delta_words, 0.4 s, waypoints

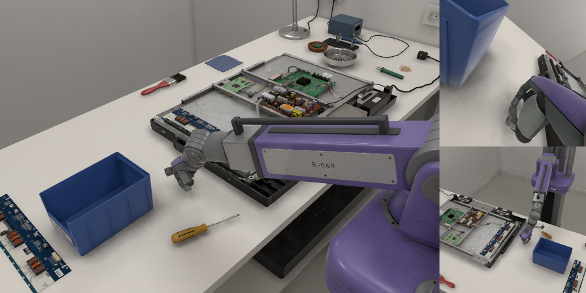R -120 788 863, 3 100 -6, -50 7 86, 0, tips 17 39 104, 20 52 102, 7 33 72, -8 29 67, -16 31 59. Camera 1596, -1 59 80, 100 2 0

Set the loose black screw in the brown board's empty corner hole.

R down 8 tipaway 0 open 1t500506496i500499500m500500500r500499499l500500501
